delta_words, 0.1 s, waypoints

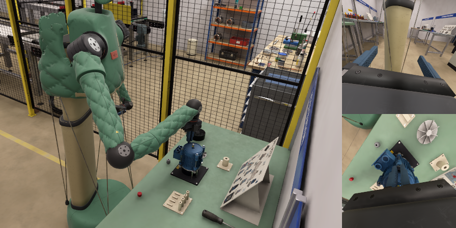R 169 846 1284, -1 100 0, 86 1 51, 9. L -403 1040 1885, -52 -4 -86, -85 11 51, 110. Base. Camera 1036, 3 47 88, 100 -7 0

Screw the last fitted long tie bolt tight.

R right 0 tipaway 0 open 9 L right 0 tipaway 0 B500500500
